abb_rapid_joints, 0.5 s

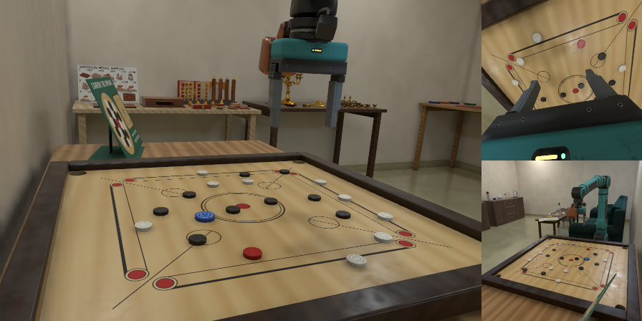R joints 8 -2 104 0 78 -6, 630 -82 220, 0 0 -100, 5 100 0, 89. Base. Camera 107 215 289, 91 -34 -23, -33 -94 5
MoveAbsJ [8.2,-1.7,103.7,-0.1,78.1,-5.5], vmax, fine, tool0;
g_MoveTo 89.1;
Set_base [0.0,0.0,0.0];

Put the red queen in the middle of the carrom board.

MoveAbsJ [2.2,0.3,115.6,-0.2,63.9,8.2], vmax, fine, tool0;
g_MoveTo 45.3;
Set_base [-0.2,0.0,0.0];
